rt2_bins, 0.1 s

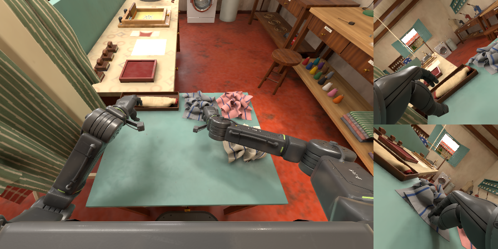R 561 -85 813, 34 10 -94, 94 0 34, 0, tips 13 36 103, 20 40 105, 6 40 105, -9 36 47, -18 35 43. L 490 185 943, 37 -5 -93, -93 0 -38, 50, tips 13 -8 105, 20 -70 105, 5 -71 106, -8 -34 55, -18 -33 50. Base. Head 0 54. Camera 125 0 1369, 58 0 -81, 0 -100 0

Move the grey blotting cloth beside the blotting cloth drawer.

0 123 130 127 128 129 128 254 128 128 128 128 128 128 128 128 128 128 128 128 128 128 128 128 128 128 128 128 128 97 128 128 128 128 128 128 128 128 128 128 128 128 128 128 128 128 128 128 128 128
